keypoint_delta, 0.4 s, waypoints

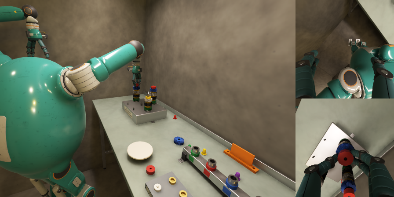R -83 273 1129, 0 100 0, 36 0 93, 28, tips 0 -22 145, 12 22 146, -12 23 146. L -674 61 926, 0 100 0, 94 0 -35, 126, tips 0 75 145, 12 -74 147, -12 -74 147. Base. Camera 489, 1 33 94, 100 -3 0

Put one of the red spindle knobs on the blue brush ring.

R499501502484500535512501466t500515494i500490497m500488496 L500500501500501500500500500 B500500500
